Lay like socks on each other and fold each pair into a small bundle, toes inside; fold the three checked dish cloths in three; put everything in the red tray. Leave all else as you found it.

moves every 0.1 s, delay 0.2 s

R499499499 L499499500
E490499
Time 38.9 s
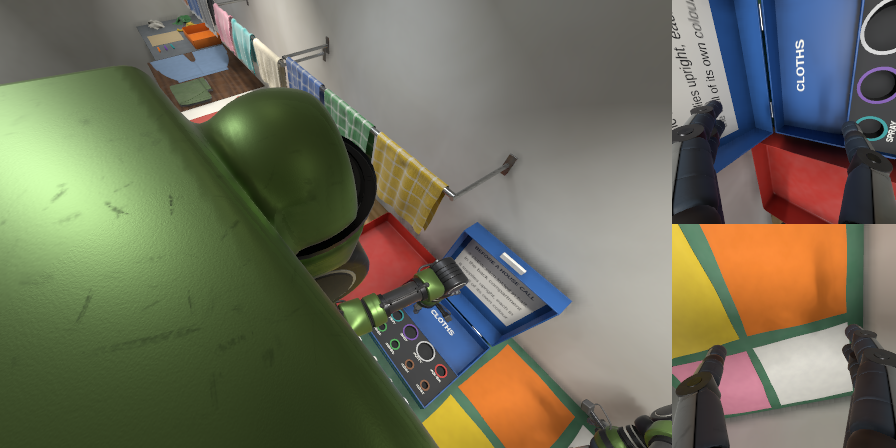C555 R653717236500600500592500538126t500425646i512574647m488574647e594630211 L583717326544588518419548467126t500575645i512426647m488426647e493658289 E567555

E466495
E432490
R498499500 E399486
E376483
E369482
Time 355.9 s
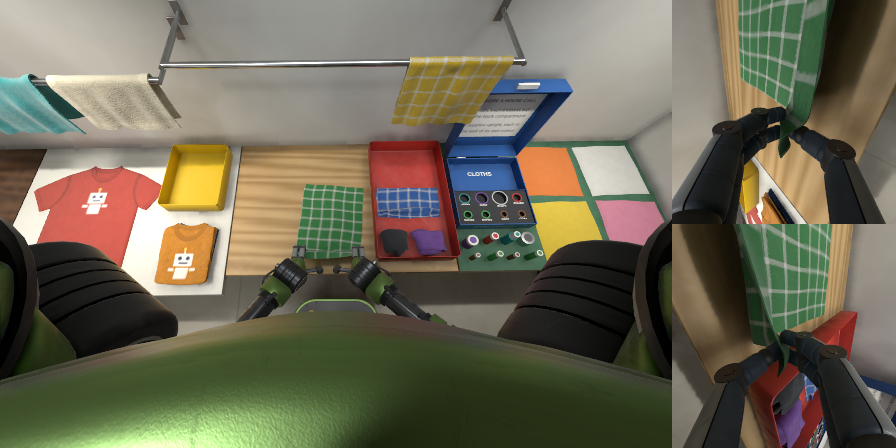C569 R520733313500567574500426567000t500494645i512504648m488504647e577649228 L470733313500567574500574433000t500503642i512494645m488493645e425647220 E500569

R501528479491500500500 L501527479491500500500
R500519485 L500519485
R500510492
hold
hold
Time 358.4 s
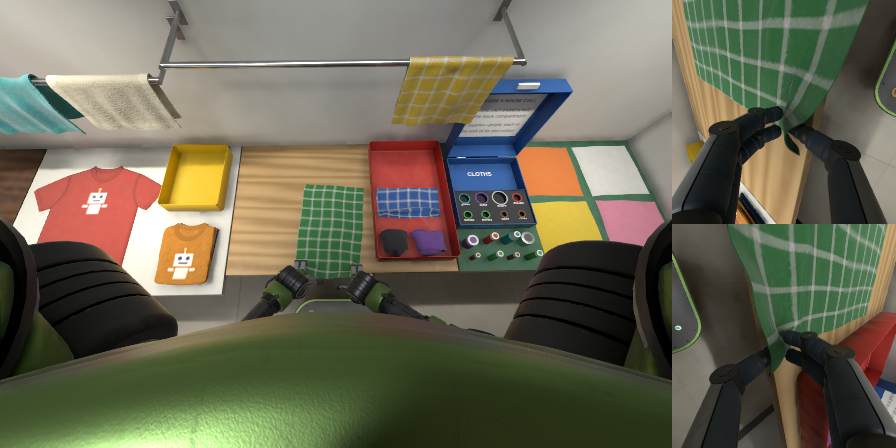C569 R519746299499577564500436577001t500490645i512509646m488509646e579649231 L470746303500577564500564423006t500512645i512489646m488489646e425648222 E500569

R500498498499500500500t500497500i500504500m500504500 L500498498t500504500i500495500m500495500
R500494494496500500500t500493500i500508500m500508500 L500494495496500500500t500506500i500494500m500494500
R500489491494500500500t500496500i500504500m500504500 L500489491494500500500
R501486489492500499500t500493500i500507500m500507500 L500486488492500500500t500506500i500494500m500494500
R500484488491500499500t500496500i500504500m500504500 L500485487492500500500t500504500
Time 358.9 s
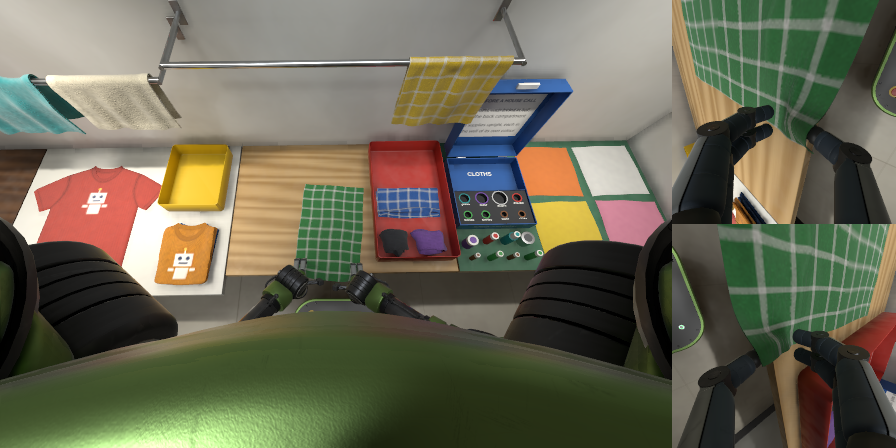C569 R519745298499578562500438578021t500480645i512519646m488519646e580649231 L470745302500578562500562422025t500522645i512480646m488480646e425647222 E500569

R500484488491500500500t500493500i500507500m500507500 L500485487491500500500t500506500i500494500m500494500
R500485488492500500500 L500485488492500500500t500504500
R500490491494500500500 L500489492494500500500
hold
R500499499
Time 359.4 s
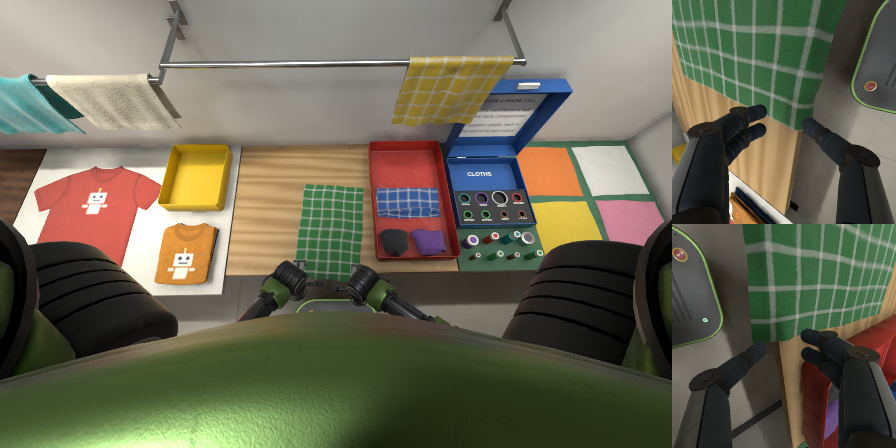C569 R519739293499585552499448585039t500471646i512527646m488527647e581648229 L470739297500585552500552415040t500529645i512472646m488472646e424646219 E500569

L501500500
hold
hold
hold
hold
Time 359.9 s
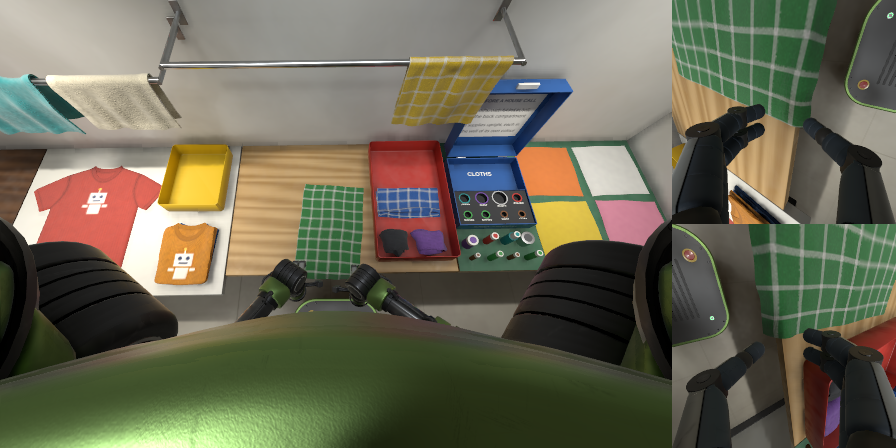C569 R519738291500587549499451587042t500470646i512529646m488529647e581648228 L470738295500587550500550413042t500530645i512471647m488471646e424646219 E500569

R499499509495501500500t500498500i500502500m500502500 L500499508495500500500t500502500i500498500m500498500
R499497518490502500500t500497500i500504500m500504500 L500498517490501500500t500504500i500496500m500496500
R498496525486503500500t500497500 L500496525486501500500t500503500
R498496527485503500500t500496500i500504500m500504500 L500496527485502500500t500504500i500496500m500496500
R498496527485502500500 L500496526484502500500
R499497528485502500500 L501497527484502501500
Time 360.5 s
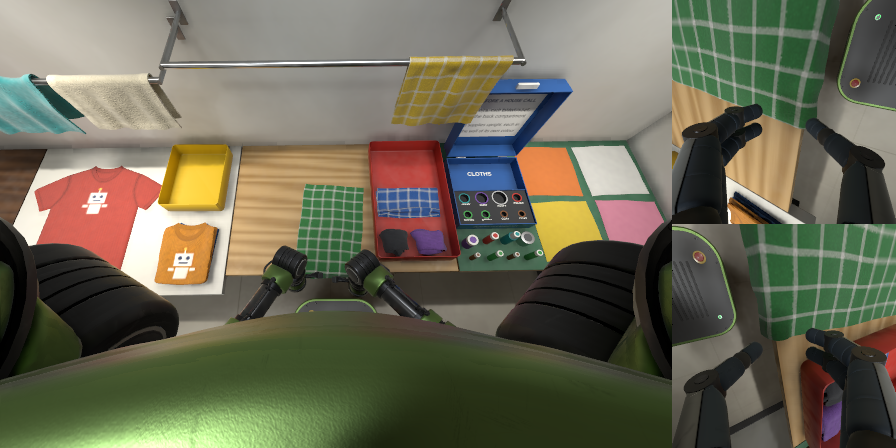C569 R519737297500592539501461592048t500467646i512532646m488532647e574650230 L470737301501592540499540408048t500533645i512468646m488468646e431649223 E500569

R499503531485503500500 L501503531485502501500
R499510537485503500500 L501510537485503501500
R498515541484504501500 L500515541485503501500
R498517541485503501500 L500517540485503501500
R499517530489503500500 L500517530489502501500
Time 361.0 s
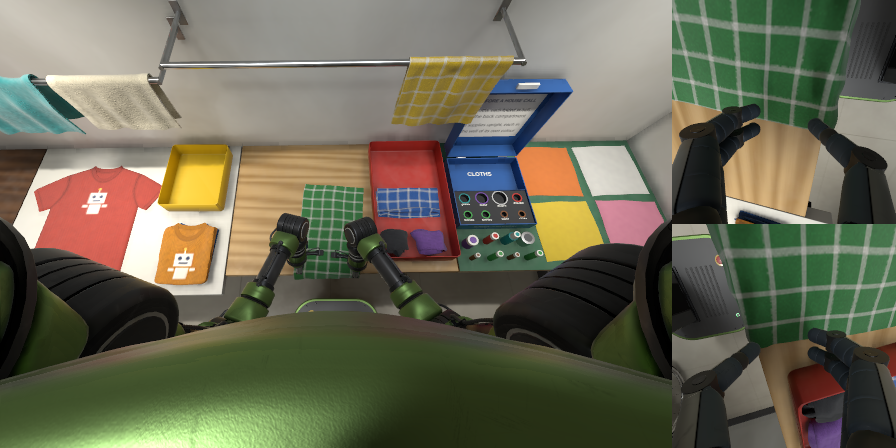C569 R518739310501598518505482598052t500465646i512534646m488534647e559654243 L470739314501598518495518402052t500535645i512466646m488466646e443654241 E500569

R500518517493501500500 L500518517
R501518506 L501518506498501500500
R501517502498500500500 L501517502499500500500
R500512500 L501511501
R500506501 L500506501
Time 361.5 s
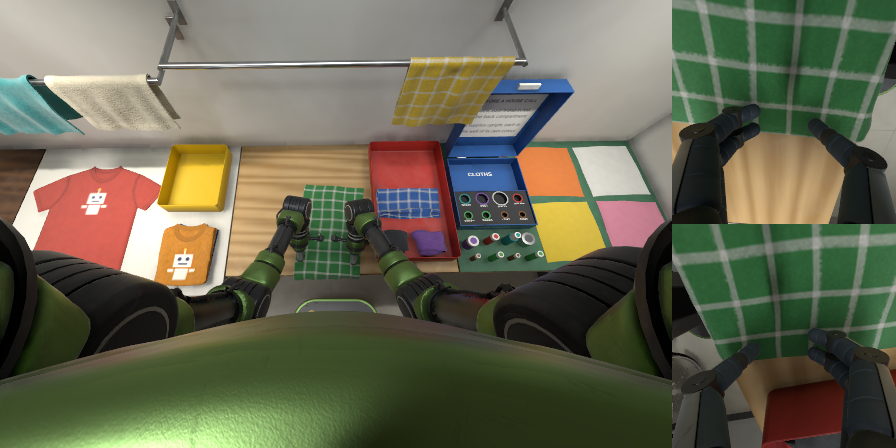C569 R518747319500600504508496600052t500465646i512534646m488534647e550653262 L470747323501600505493505400052t500535645i512466646m488466646e450653262 E500569

hold
hold
hold
hold
R500500499
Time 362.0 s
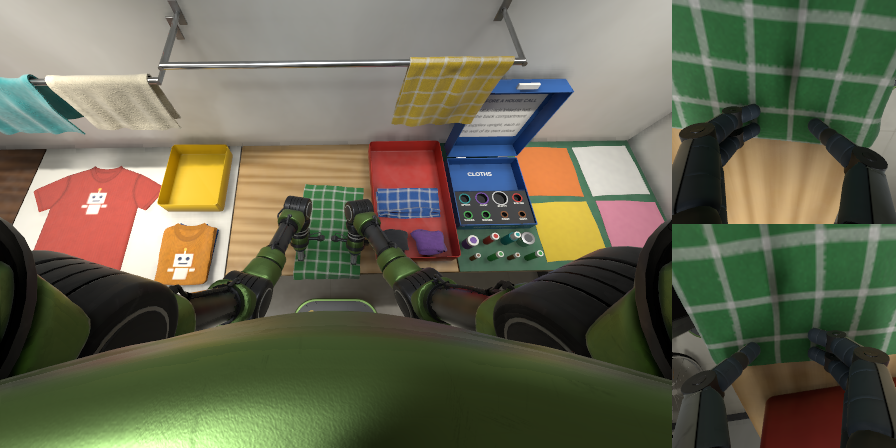C569 R518750320501600503508497600052t500465646i512534646m488534647e549652266 L470750324501600504493504400053t500536645i512466646m488466646e451652265 E500569

R500501499 L500501499
R500502500 L500502499
R500502500 L500503500
R500503500
R500502499
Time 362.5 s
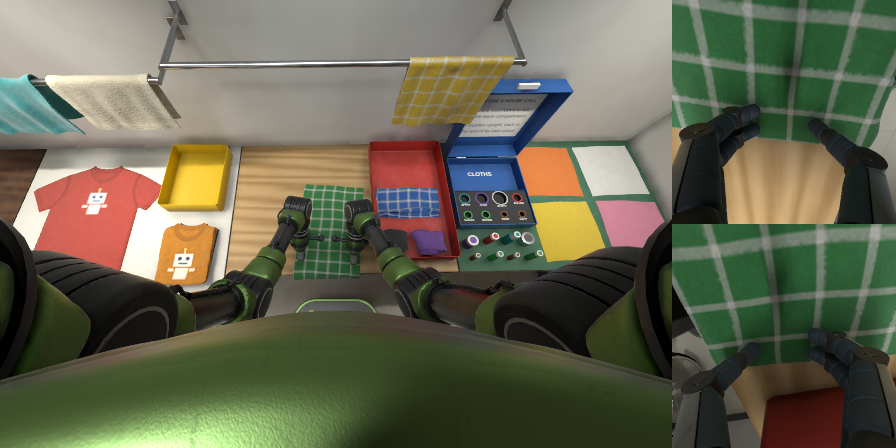C569 R518750320501600503508497600052t500464645i512534646m488534647e549652267 L470750324501600504493504400052t500536645i512466646m488466646e451652266 E500569

hold
Lt500499501
L500502499
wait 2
R500502499
L500503499501500500500
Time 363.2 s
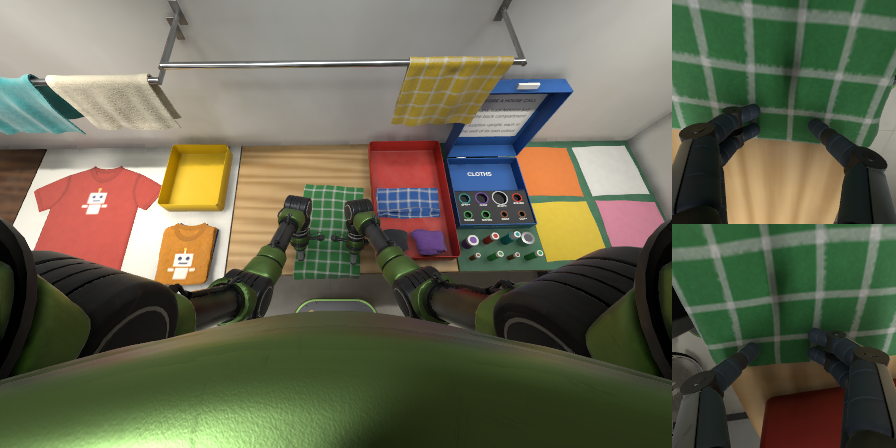C569 R518750321501600502508498600053t500464645i512534646m488534647e548652267 L470750324500600503493503400053t500536646i512466646m488466646e451652267 E500569

R500502499500500500500 L500503499500500500500
L500502499
R500502499500500501500t500501500m500499500 Lt500499500i500501500
R500502500t500506500i500496500m500495500 L500502500t500494499i500504500m500504500
R500502501t500513497i500490498m500490498 L500502501t500496500
R501502502t500521495i500484497m500484497 L500502502t500495500
R501502502t500519495i500485497m500485497 L500502503502500500500t500490498i500507499m500508499
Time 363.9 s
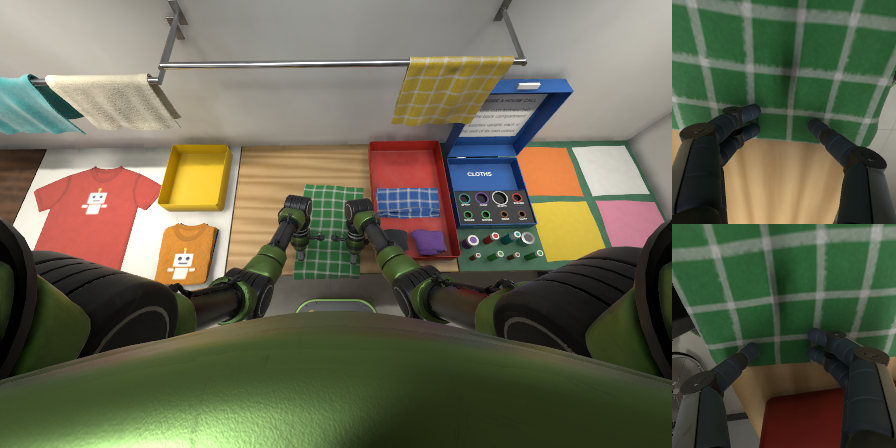C569 R518750321500600501508499600051t500465645i512534646m488533647e548652268 L470750324500600502493502400051t500535645i512467646m488467646e451652267 E500569

R501501502t500514496i500488498m500487497 L500502503t500499500i500501500m500501500
R500501502501500500500t500506499m500492499 L501502503t500494499i500506499m500505499
R500501502t500500502i500497501m500497501 Lt500499501i500502500m500502500
R500501502t500497503i500500502m500500502 L500502502502500500500t500495500i500504500m500504500
R501502502t500495503i500503502m500504502 L500502502t500488497i500509498m500509498
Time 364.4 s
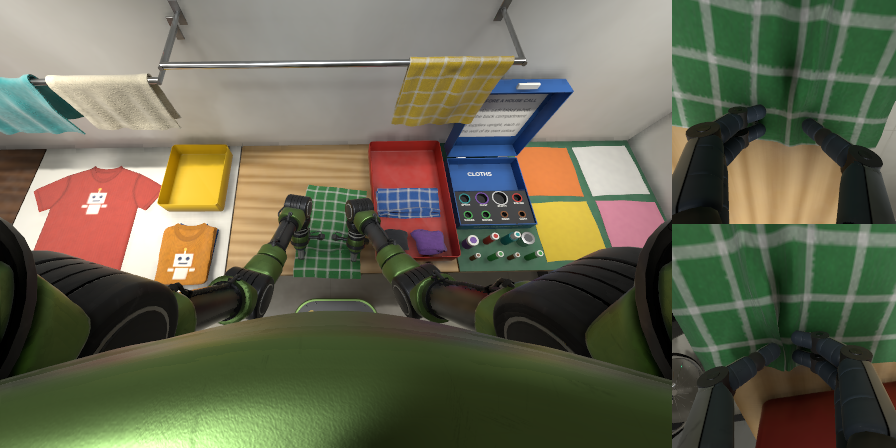C569 R518751322500600502508498600010t500488640i512515643m488515643e548651269 L470750325500600503493503400039t500529644i512472646m488472646e451652268 E500569

R501502503501500500500t500493503i500505502m500506502 L500502503t500482494i500514496m500514496
Rt500492503i500507503m500508503 L500502503t500483494i500514496m500514496
R501503503t500495502i500504502m500505502 L500501503501500500500t500489497i500510498m500511498
R501503502t500500501i500500501m500500501 L501501503t500493499i500507499m500508499
R501503502t500507499i500495499m500495499 L501502502t500498501i500504500m500504500
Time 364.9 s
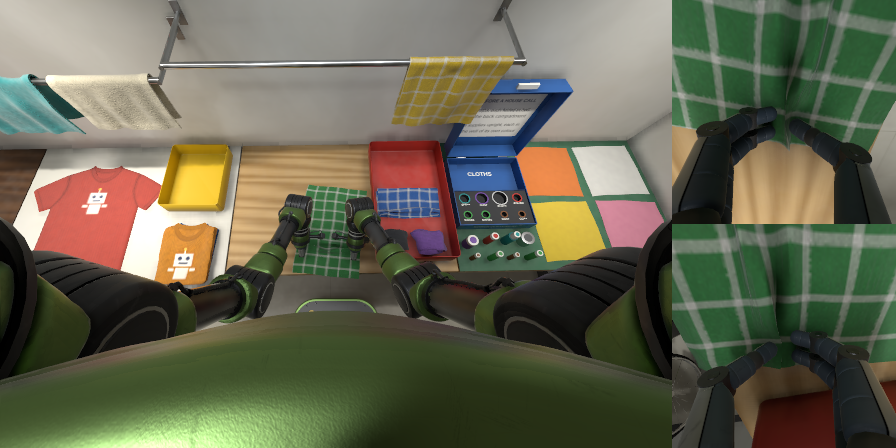C569 R519751323500600503508497600016t500483643i512516645m488516645e548651270 L471751327500600505493505400009t500512640i512486643m488486643e452652269 E500569

R501502502t500513495i500491497m500490497 L501502502501500500500t500509506i500494504m500494504
R501502503501500500500t500515494i500489496m500489496 L500503502t500503503i500499502m500499502
R500501502t500512495i500490497m500490497 L500503503t500495498i500505499m500505499
R500501502 L500504502t500490496i500509497m500508497
R500501502 L500503502m500508497
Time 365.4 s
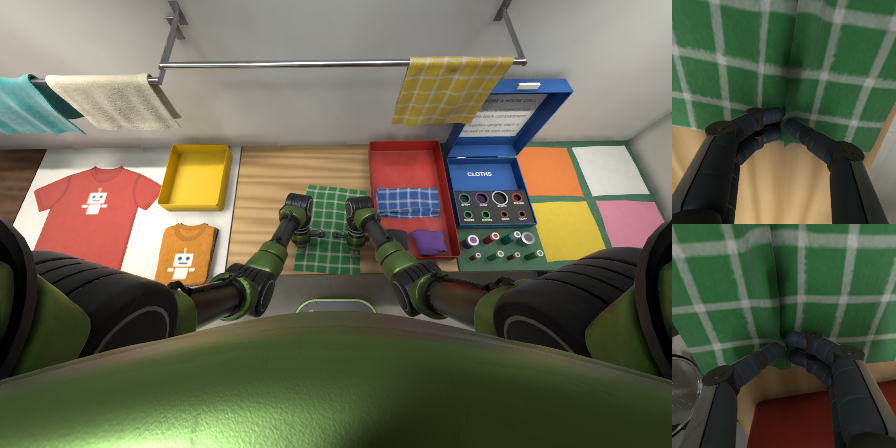C569 R519751324500600503508497600001t500492640i512510643m488510643e547651271 L471751328500600506493506400002t500509641i512490644m488491644e452651270 E500569

R500502502t500508497i500493498m500493498 L500502501
R501502502 L500502502t500492497i500507498
R501502502t500509497 L500502502
R501502503501500500500i500493498m500493498 L500502503t500491497
Lm500507498
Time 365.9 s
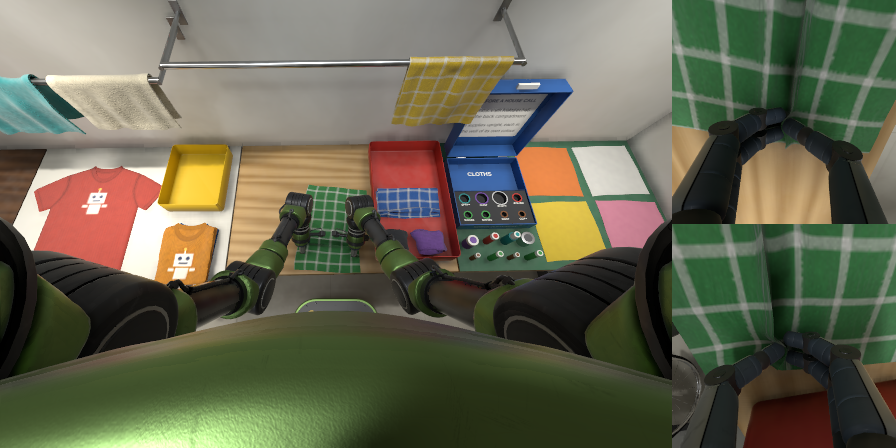C569 R519751326500600504508496600000t500492641i512508643m488508643e547651272 L471751329501600506493506400000t500507641i512493643m488494643e452651272 E500569

R501501502 L499502502
Rt500510496i500492497m500492497 Lt500491496i500507497
Lt500490496i500508497m500508497
R500502500
hold
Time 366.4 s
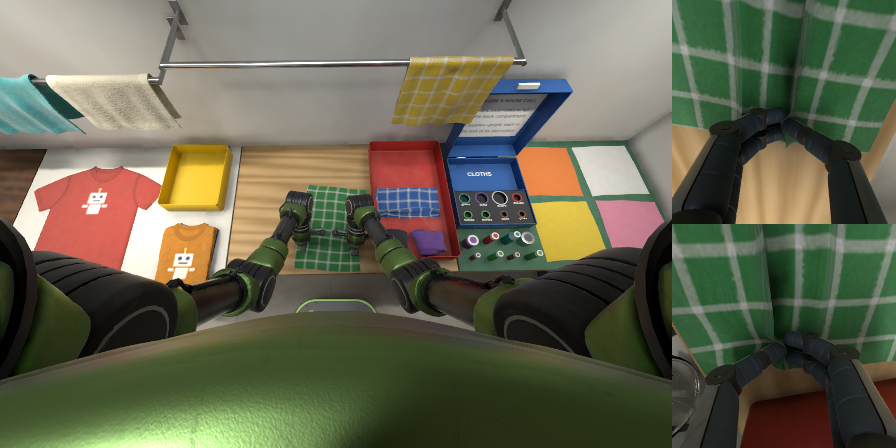C569 R519751327500600504508496600000t500492641i512508644m488508644e547650273 L471751330501600506493506400000t500507641i512493644m488494643e452651273 E500569

hold
R500500500 L499501499501500500500
R501494501502499499500 L499494500502500500500
R501486503503499499500 L499486501503499500500
R501479504505499499500 L499479501504499501500i500509497m500509497
R500475504506499499500t500510495i500491496m500491497 L500475501504499500500
R500470506508498499500 L500471502506499500500t500490495
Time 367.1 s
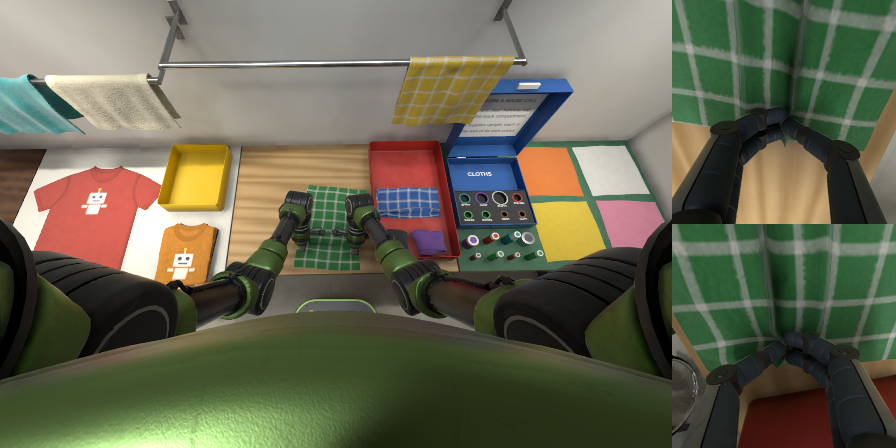C569 R519749327500600506507494600000t500493642i512508644m488508644e548651270 L471749330501600508493508401000t500506642i512494644m488494644e452651270 E500569

R500467508509497500500 L499467505509498500500t500489495i500509496m500509496
R500464511511497500500 L499464508511497500500
R501463512511498500500 L499463508512497500500
R501462512512498499500 L499463508512497500500m500510496
R501462512512498499500t500511495 L499463508512498500500
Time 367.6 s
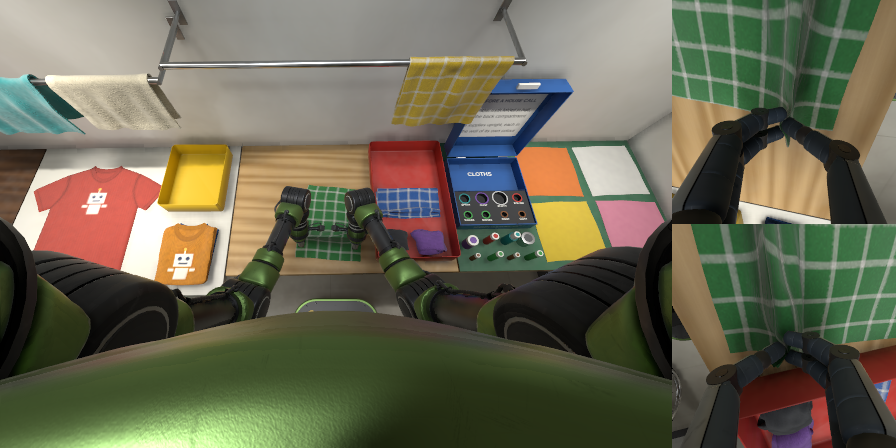C569 R519736331500598518504482598000t500493642i512508644m488507644e551653262 L471736333500598518495518402000t500506642i512494644m488494644e449653260 E500569

R500463511512497499500 L500462508512498500500
R500463512512497500500 L500463508511498500500t500488494
R500465512511498500500i500490496 L500465509511498500500
R501466512511499500500 L499467511511499500500i500510496
R501468512511500500500 L499468512512500500500
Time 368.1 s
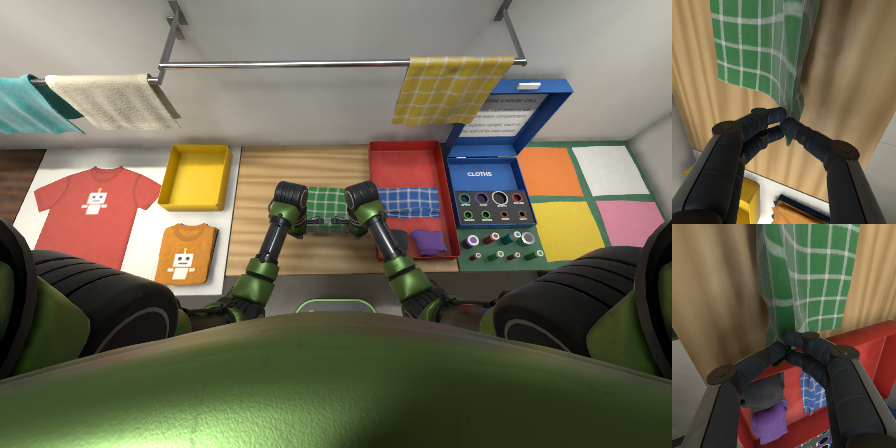C569 R519720337500594535500465594000t500493642i512508644m488507644e553654255 L471720337500594535499535406000t500506642i512494644m488495644e447654251 E500569

R500469512512500500500m500491496 L499469513512500500500
R500469513512500500500 L500469513512500500500
R500469512512500500500 L500469513512500500500
R501469512512500500500 L500469512512500500500
R500469512512500500500 L500469512512500500500
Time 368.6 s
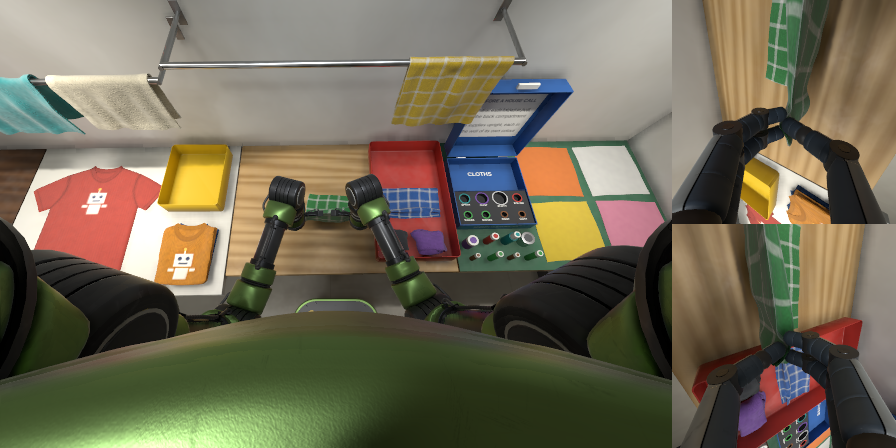C569 R519706343500587550500450587000t500493642i512508644m488507644e555654252 L471706343500586550500550414000t500506642i512494645m488495644e445654247 E500569

R500468513512500500500 L500469512512500501500
R500468512512501500500 L499468512512500501500
R501468509511501500500 L500468509511500500500
R501468505511500500500 L500467506511500500500
R501467503511500500500 L500467503511500500500
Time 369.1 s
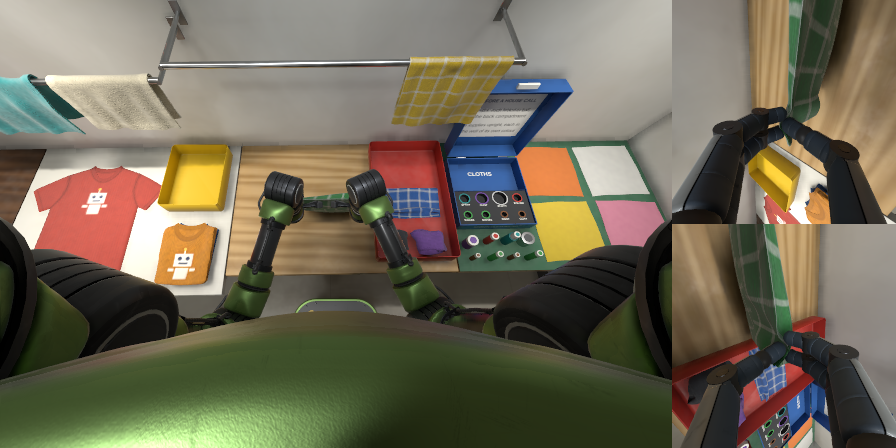C569 R519692349500577564500436577000t500493642i512508645m488507644e556654250 L471692349499576565500565424000t500506642i512494645m488495644e445654245 E500569

R500467502511500500500 L499467502511500500500
R500467502510500500500 L499467501510500500500
R500467502510500500500 L499467502510500500500
R501467502510500500500 L500467502510500500500
R501469502510500500500 L500469502510500501500
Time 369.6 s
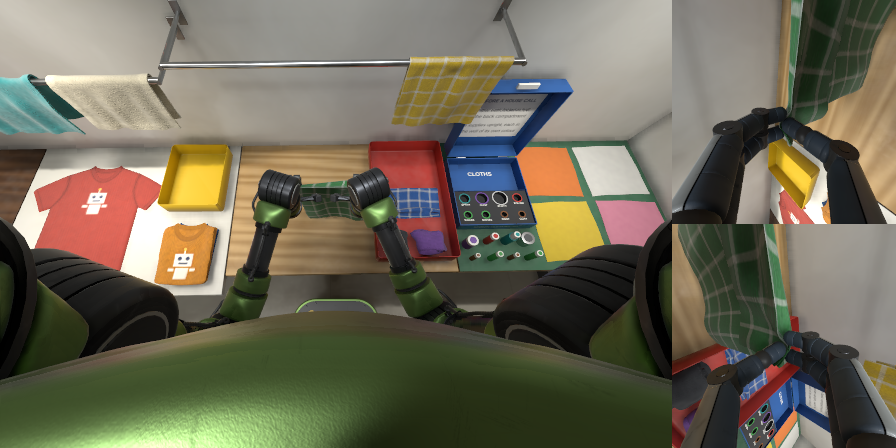C569 R519678351500565576500424565000t500493642i512508645m488507644e557654248 L470678351500565576500576435000t500506642i512494645m488495644e444654243 E500569

R501478501507500500500 L500478501507500501500
hold
R500497499
hold
hold
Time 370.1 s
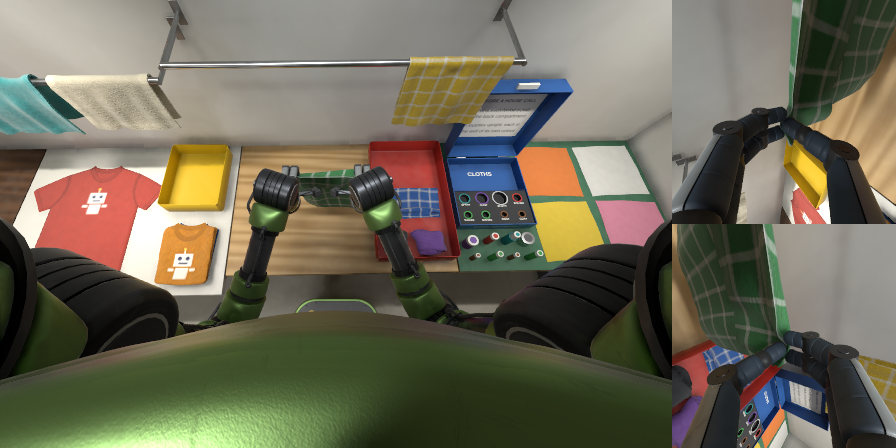C569 R519666353500556583500417556000t500493642i512508645m488507644e557654247 L471667353500556583500583444000t500506642i512494645m488495644e443654241 E500569

hold
hold
hold
hold
hold
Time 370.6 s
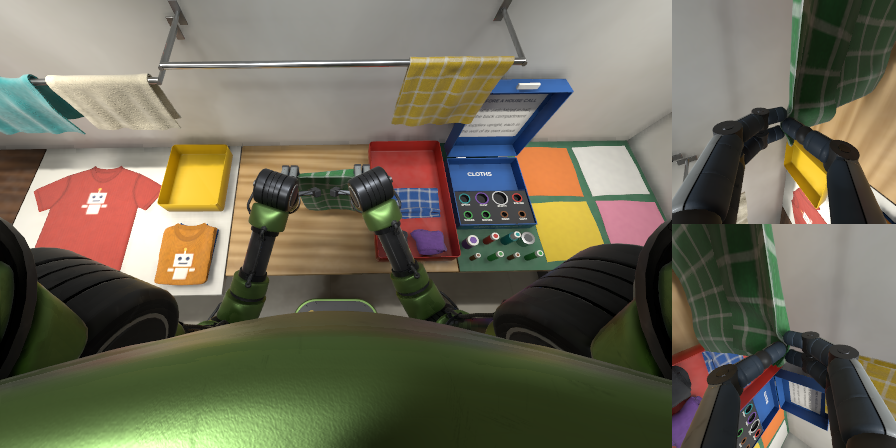C569 R519666353500556583500417556000t500493642i512508645m488507644e557654247 L471667353500556583499583444000t500506642i512494645m488495644e443654241 E500569

hold
hold
hold
hold
hold
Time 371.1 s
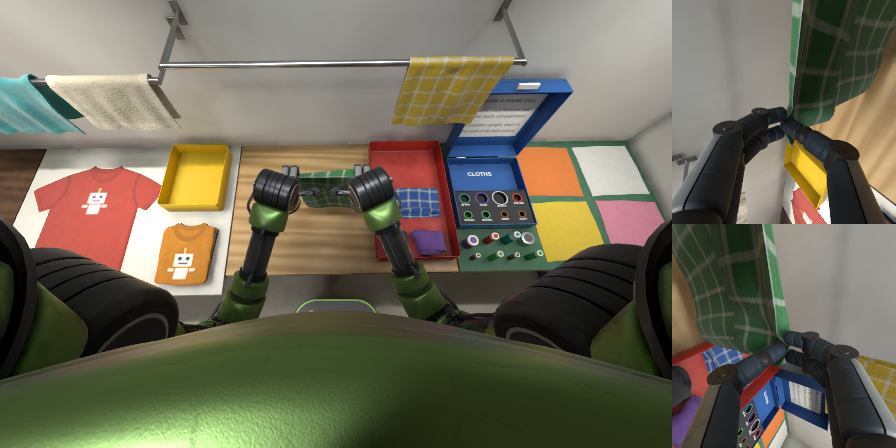C569 R519666353500556583500417556000t500493642i512508645m488507644e557654247 L471667353500556583499583444000t500506642i512494645m488495644e443654241 E500569

hold
hold
hold
hold
hold
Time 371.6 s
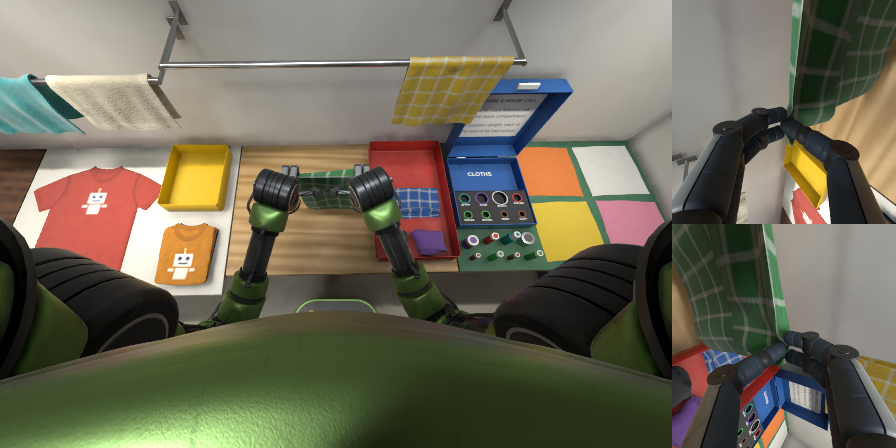C569 R519666353500556583500417556000t500493642i512508645m488507644e557654247 L471667353500556583499583444000t500506642i512494645m488495644e443654241 E500569

hold
hold
hold
hold
hold
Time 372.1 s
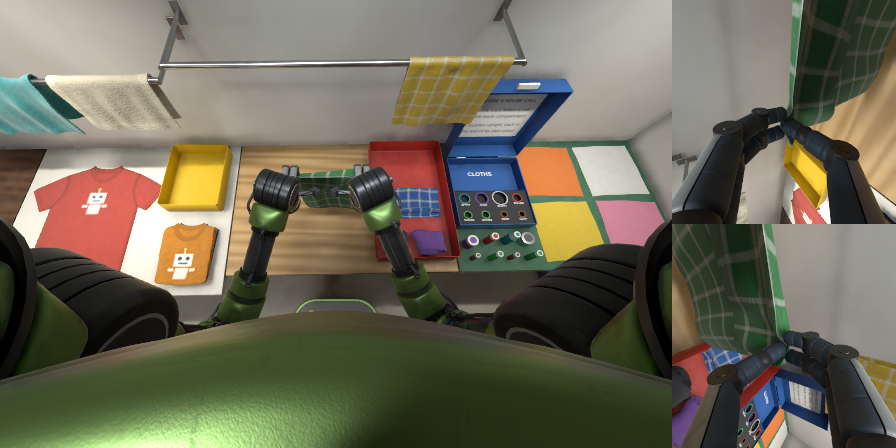C569 R519666353500556583500417556000t500493642i512508645m488507644e557654247 L471667353500556583499583444000t500506642i512494645m488495644e443654241 E500569

R500500499 L501499499
R499500499
R499502499501500501500 L502499499501499501500
R499504499502500503500 L501499499501499503500
R500507499502500505500 L501498500501500505500
R501507499502501506500 L501497500501500506500
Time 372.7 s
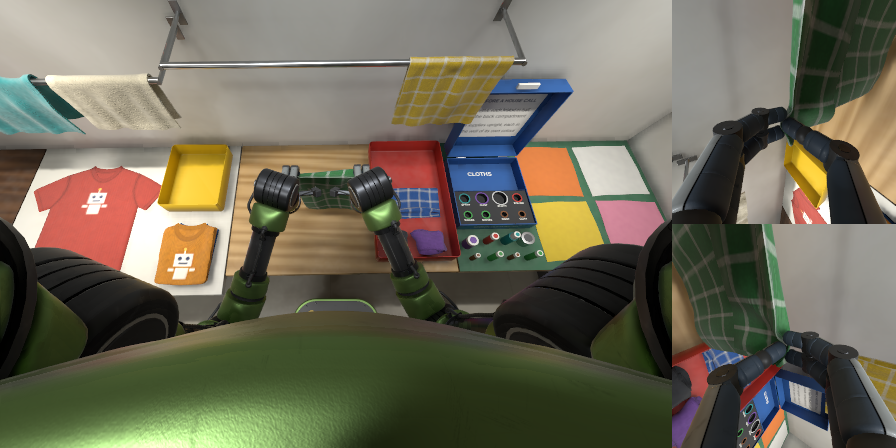C569 R518667353500556583500417556000t500493642i512507644m488507644e557654247 L471667353499556583499583444000t500506642i512495645m488495644e443654241 E500569

R501507500501501506500 L501497500502500506500
R500506500501500506500 L501497500502500506500
R500507500501500506500 L501497500502500505500
R500507500502500506500 L501497500501500505500
L501498499501500504500
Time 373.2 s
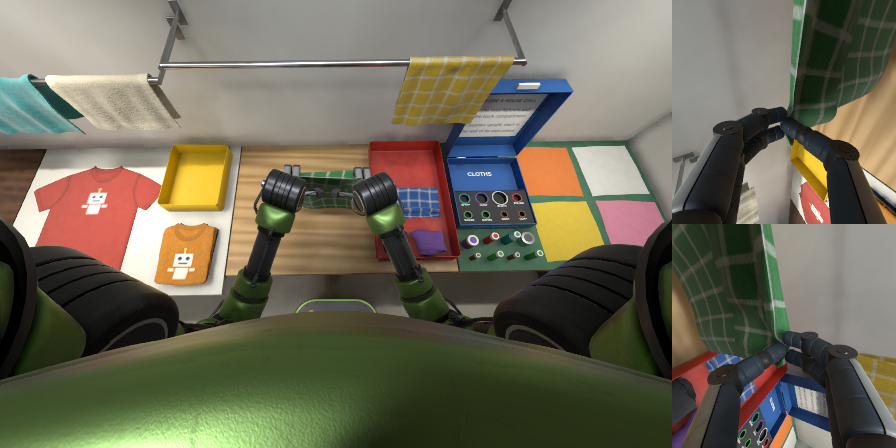C569 R518670353496554584507416554000t500494641i512507644m488507644e559654243 L471666353495554584493584446000t500506642i512495645m488495644e443654243 E500569

hold
L500499499
Rm500490496
hold
hold
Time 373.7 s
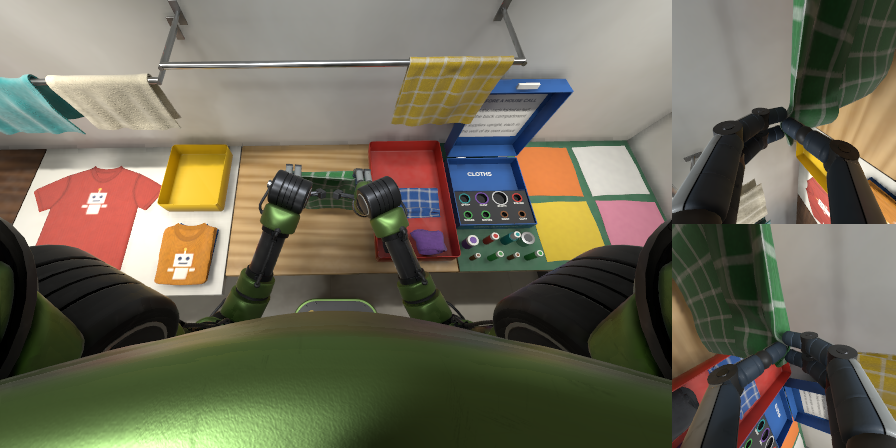C569 R518672353493552585512416553000t500494641i512507644m488507644e560654241 L471665353492552585489584447000t500506642i512495645m488495644e443654243 E500569

hold
L499499498
R500499498
hold
hold
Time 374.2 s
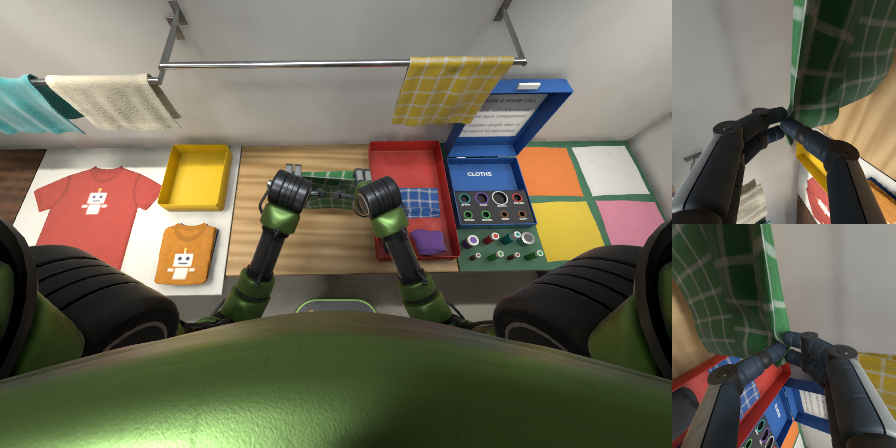C569 R518672353493552585512416553000t500494642i512507644m488507644e560654241 L471665353492552585489584447000t500506642i512495645m488495644e443654243 E500569

hold
hold
hold
B500499500
B500494500
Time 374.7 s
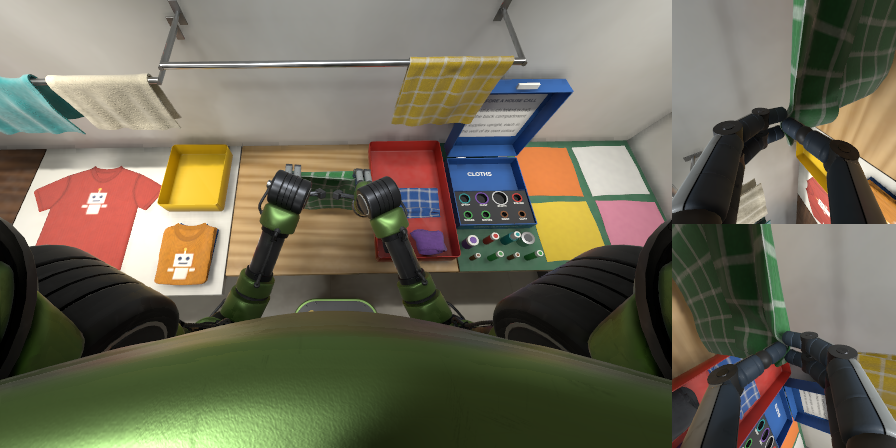C569 R518672353493552585512416553000t500494642i512507644m488507644e560654241 L471665353492552585489584447000t500506642i512495645m488495644e443654243 E500569

B500484500
B500473501
B500462501
B499453501
B499445501
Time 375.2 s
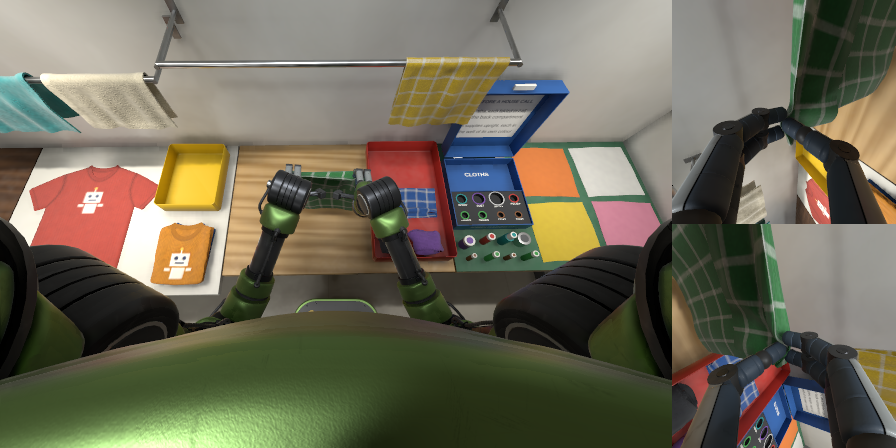C569 R519671353494552585511416553000t500494642i512507644m488507644e563654241 L472665353492552585489584447000t500506642i512495645m488495644e446654243 E500569

B499439501
B500436501
R500500499 B500434502
B500435502
B499436501
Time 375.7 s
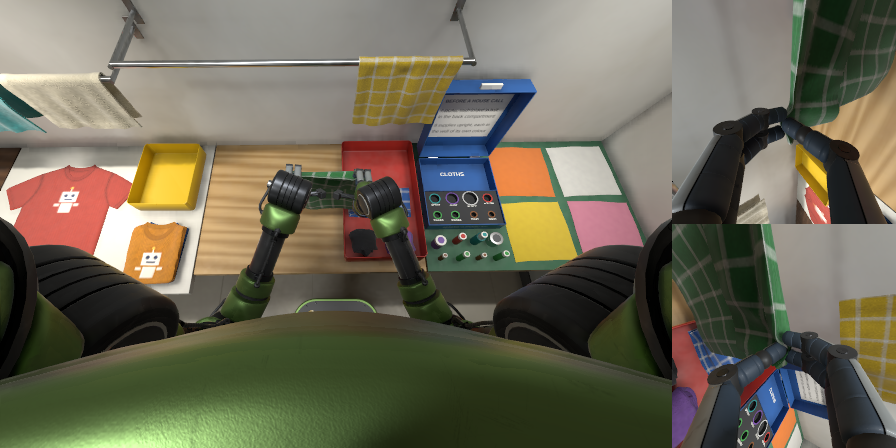C569 R518672353493552585512416553000t500494642i512507644m488507644e560654241 L471665353492552585489584447000t500506642i512495645m488495644e443654243 E500569

B499440501
B499446501
B500454501
B500462501
B500472501
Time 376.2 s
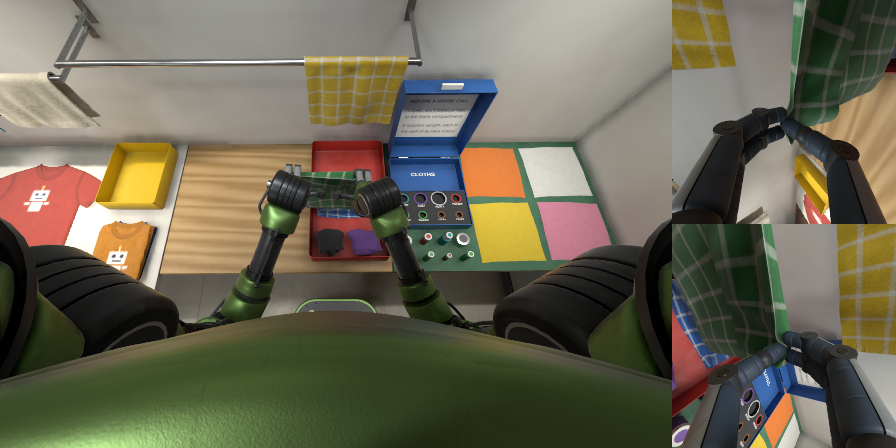C569 R518672353493552585512416553000t500494642i512507644m488507644e559654241 L471665353492552585488584447000t500506642i512495645m488495644e442654243 E500569

B500484500
hold
hold
hold
hold
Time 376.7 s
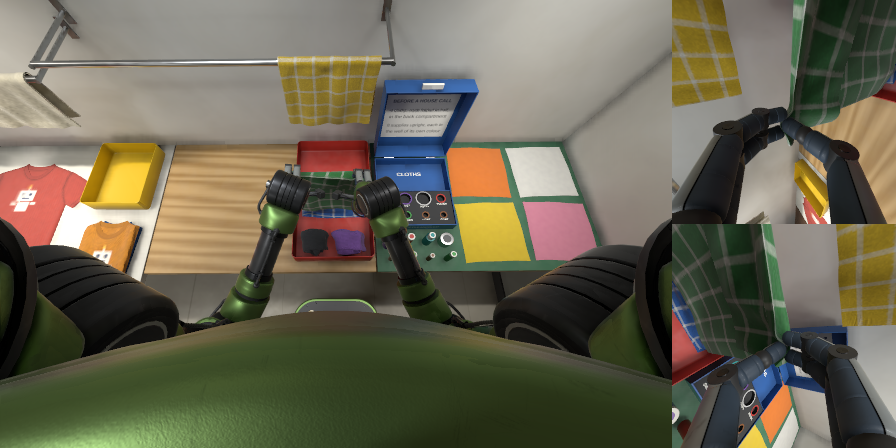C569 R517672353493552585512416553000t500494642i512507644m488507644e558654241 L470665353492552585488584447000t500506642i512495645m488495644e441654243 E500569

hold
hold
hold
hold
R501507498498500500500 L501507498499500500500
